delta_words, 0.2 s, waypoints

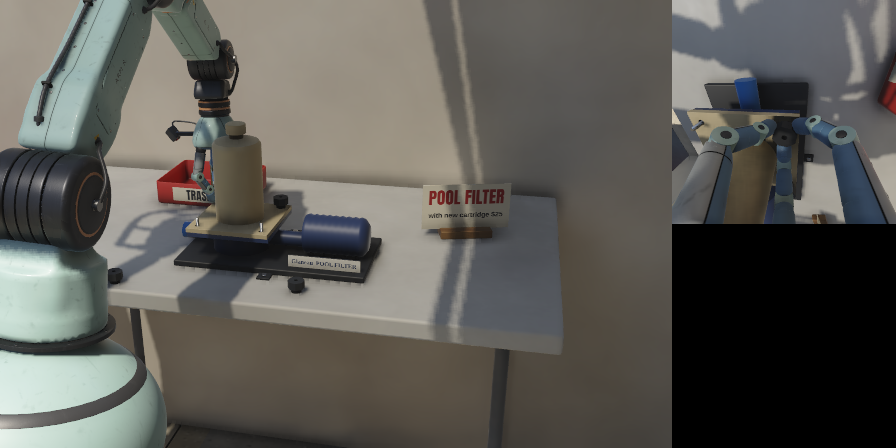R -224 539 1480, 3 99 -13, 71 7 70, 21, tips 0 -18 146, 17 9 146, -15 9 146. Base. Camera 1389, 0 38 93, 100 1 0

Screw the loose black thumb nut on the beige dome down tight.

R away 1 cw 8 close 15t500524486i470484480m528484480 B500500500
